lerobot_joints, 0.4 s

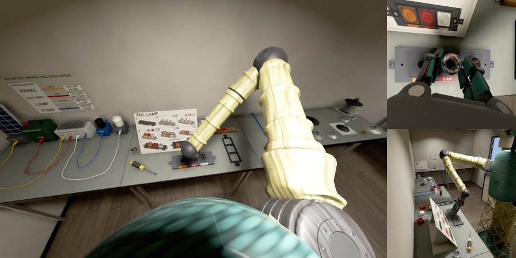R joints 109 34 34 134 -134 -68 -38, 558 -202 83, 40 -23 -89, -48 -88 1, 45. Torso joints 808. Base. Head -22 46. Camera 125 -29 807, 64 -26 -72, -37 -93 0
{"j1.pos": 109.3, "j2.pos": 33.8, "j3.pos": 34.3, "j4.pos": 134.3, "j5.pos": -133.9, "j6.pos": -67.7, "j7.pos": -38.2, "grip.pos": 40, "t1.pos": 807.7, "forward.pos": 0.0, "left.pos": 0.0, "turn_left.pos": 0.0, "pan.pos": -22.0, "tilt.pos": 46.1}

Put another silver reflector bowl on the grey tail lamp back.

{"j1.pos": 106.8, "j2.pos": 32.4, "j3.pos": 34.1, "j4.pos": 132.9, "j5.pos": -135.7, "j6.pos": -67.6, "j7.pos": -36.4, "grip.pos": 38, "t1.pos": 807.7, "forward.pos": 0.0, "left.pos": 0.0, "turn_left.pos": 0.0, "pan.pos": -21.9, "tilt.pos": 46.1}
